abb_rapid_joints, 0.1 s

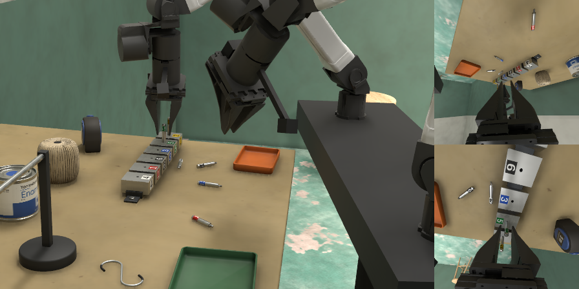R joints 18 42 72 69 99 112, 481 -149 59, -1 -18 -98, 100 -6 0, 22. L joints 29 -3 121 26 74 -21, 358 97 145, 36 -52 -77, 82 57 0, 16. Camera 419 1121 461, -4 -95 -32, -100 2 4
T_ROB_R: MoveAbsJ [18.2,42.4,72.1,69.2,99.5,111.9], vmax, fine, tool0;
T_ROB_R: g_MoveTo 21.6;
T_ROB_L: MoveAbsJ [29.2,-3.5,120.9,26.2,74.0,-20.9], vmax, fine, tool0;
T_ROB_L: g_MoveTo 15.6;

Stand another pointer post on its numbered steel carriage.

T_ROB_R: MoveAbsJ [18.2,42.4,71.9,69.7,99.5,112.0], vmax, fine, tool0;
